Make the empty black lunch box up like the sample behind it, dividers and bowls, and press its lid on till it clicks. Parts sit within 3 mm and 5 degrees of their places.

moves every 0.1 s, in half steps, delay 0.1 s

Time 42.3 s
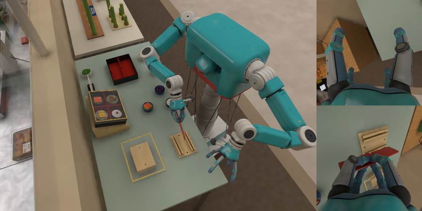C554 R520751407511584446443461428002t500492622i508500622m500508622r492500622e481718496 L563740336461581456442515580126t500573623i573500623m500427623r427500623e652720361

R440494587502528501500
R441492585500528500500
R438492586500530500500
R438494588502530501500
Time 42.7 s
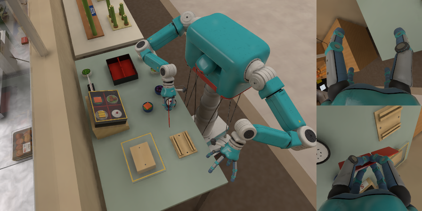C554 R506750426499584445428461442002t500492622i508500622m500508622r492500622e471720514 L563740336461581456442515580126t500573623i573500623m500427623r427500623e652720361

R440494587502528501500e475496588
R441496585500528500500e481494590
R438496586500530500500
R438496586500530500500
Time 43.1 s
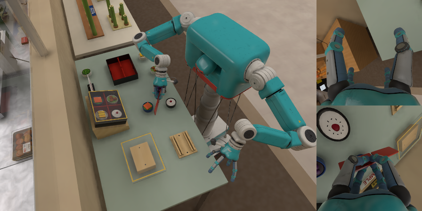C554 R492749446487584447417462459002t500492622i508500622m500508622r492500622e466720534 L563740336461581456442515580126t500573623i573500623m500427623r427500623e652720360

R440496587500528500500t500523482i465500467
R440498587502528501500
R439500584502530501500
R439500584500530500500e515472593
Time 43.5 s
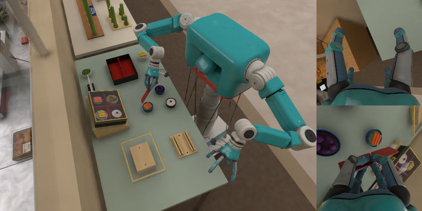C554 R478749465476584451410461479002t500492622i508500622m500508622r492500622e466718555 L563740336461581456442516580126t500573623i573500623m500427623r427500623e652720360

R438500586500530500500
R440500587500528500500 L502498501
R438502586500528500500
R438502586500530500500
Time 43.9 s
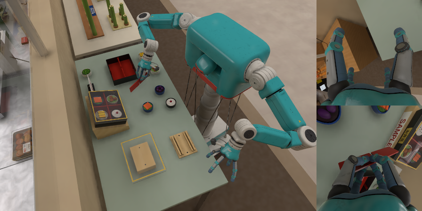C554 R462750486464584459408462502002t500492622i508500622m500508622r492500622e472710580 L563740336461581456442516580126t500573623i573500623m500427623r427500623e652720361

R439502584500530500500
R438502586502530501500
R438502586502530501500
R438504586499528502500e536444547
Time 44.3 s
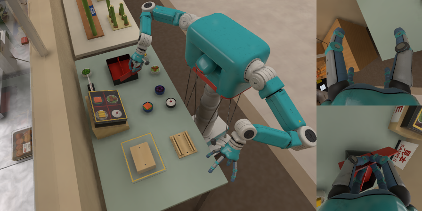C554 R450751503457584467410462520002t500492622i508500622m500508622r492500622e478703591 L563740336461581456442516580126t500573623i573500623m500427623r427500623e652720361

R439506584499528502500
R444510578500528500500
R450514570500524500500
R462514553502518501500
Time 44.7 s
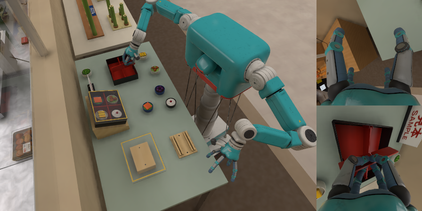C554 R437753521451584477416462538002t500492622i508500622m500508622r492500622e485692600 L563740336461581456442516580126t500573623i573500623m500427623r427500623e652720361

R478510534502512501500
R491504516500506500500
hold
hold
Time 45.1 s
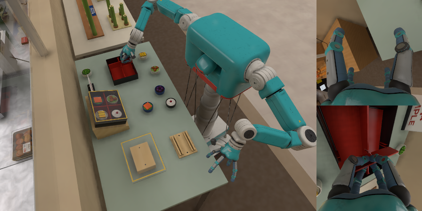C554 R432755527449584480419462544002t500492622i508500622m500508622r492500622e487690601 L563740336461581456442516580126t500573623i573500623m500427623r427500623e652720361

hold
R500498500
hold
R501502498503500503500
R501504498504500506500
R501510498504500506500t500523483i465500466m501466469
R501514498504500506500
